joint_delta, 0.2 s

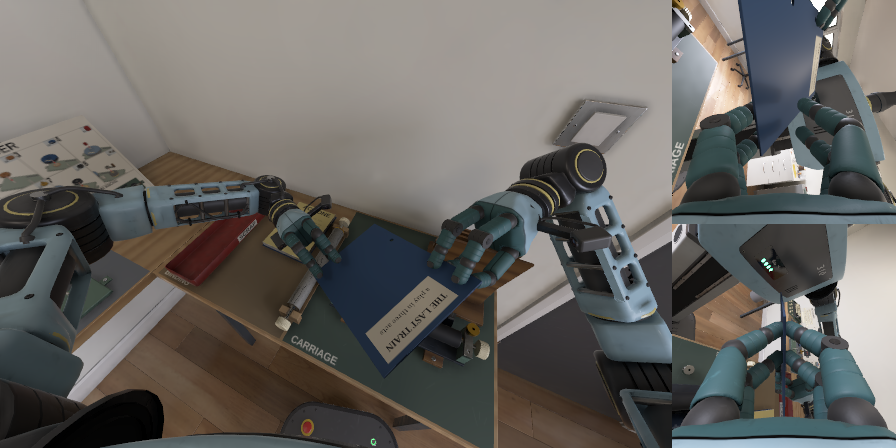R joints 41 36 -22 110 139 -104 -29, 304 -103 336, -67 69 -25, 15 46 88, 0, tips 18 -6 131, 19 6 131, -19 6 131, -19 -6 130. L joints 85 48 -103 96 -6 84 -124, 334 58 253, -69 -72 -3, -24 19 95, 27, tips 18 22 132, 19 -22 131, -19 -22 131, -19 22 131. Torso joints 686. Base. Camera 132 13 585, 67 11 -74, 16 -99 0

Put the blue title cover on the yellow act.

Rt500524485i500464471m500466474r500530479 L500500500500500500500477t500481495i500506501m500506501r500486495 B500500500
